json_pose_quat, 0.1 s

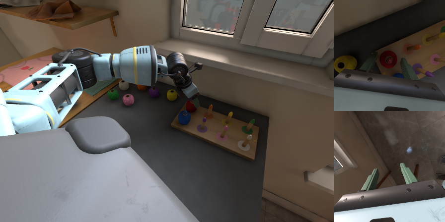R 312 -376 655, 48 0 -87, -87 1 -48, 60. L 616 333 823, 40 -16 -90, -34 -94 1, 64. Base. Head 46 46. Camera 186 58 1264, 49 50 -72, 72 -70 0
{"right": {"position": [0.312, -0.376, 0.655], "rotation": [0.179, -0.681, 0.688, -0.174], "gripper": 0.060}, "left": {"position": [0.616, 0.333, 0.823], "rotation": [0.045, 0.960, -0.169, 0.218], "gripper": 0.064}, "base": [0.000, 0.000, 0.000], "head": [0.799, 0.799]}

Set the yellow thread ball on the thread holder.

{"left": {"position": [0.615, 0.337, 0.854]}}
